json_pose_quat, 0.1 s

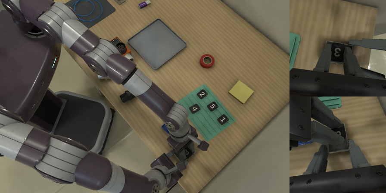R 660 -119 24, 41 58 -71, 81 -59 0, 49. L 683 -86 35, 36 -27 -89, -58 -82 1, 31. Camera 557 -217 875, -9 33 -94, 97 25 0
{"right": {"position": [0.660, -0.119, 0.024], "rotation": [0.176, -0.822, -0.420, -0.341], "gripper": 0.049}, "left": {"position": [0.683, -0.086, 0.035], "rotation": [0.074, 0.927, -0.295, 0.220], "gripper": 0.031}}

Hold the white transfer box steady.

{"right": {"position": [0.660, -0.118, 0.024], "rotation": [0.176, -0.822, -0.420, -0.342], "gripper": 0.047}, "left": {"position": [0.684, -0.086, 0.026], "rotation": [0.074, 0.926, -0.294, 0.222], "gripper": 0.029}}
